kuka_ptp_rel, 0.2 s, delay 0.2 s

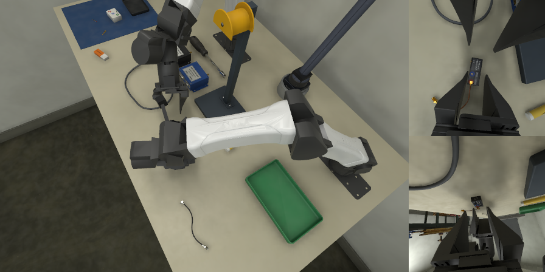R joints 19 13 114 20 60 -40, 429 -106 48, 28 63 -72, -92 38 -3, 44. L joints 28 58 50 71 59 98, 451 -46 30, -22 -46 -86, -93 36 4, 36. Camera 548 231 589, -27 -35 -90, -86 52 5

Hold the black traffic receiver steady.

R: PTP_REL {A1 1.09, A2 2.25, A3 -1.38, A4 -1.88, A5 -0.06, A6 0.63}
L: PTP_REL {A1 -1.26, A2 1.38, A3 -0.52, A4 0.03, A5 -2.53, A6 -1.09}
